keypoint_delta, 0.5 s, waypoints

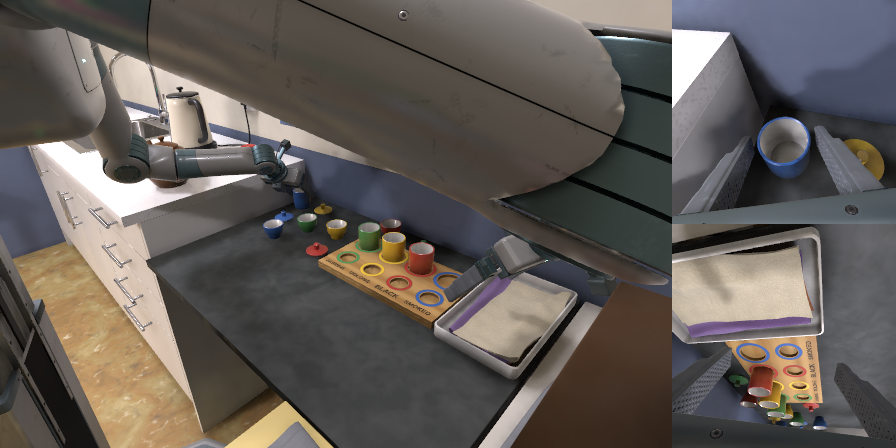R 242 418 575, -25 80 54, -91 0 -43, 128. L -139 503 1234, 31 68 66, 91 0 -42, 76. Base. Camera 1331, -2 45 89, 100 4 0

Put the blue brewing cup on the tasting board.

R500500500500500499500500499 L501501500496500501504500498 B500500500
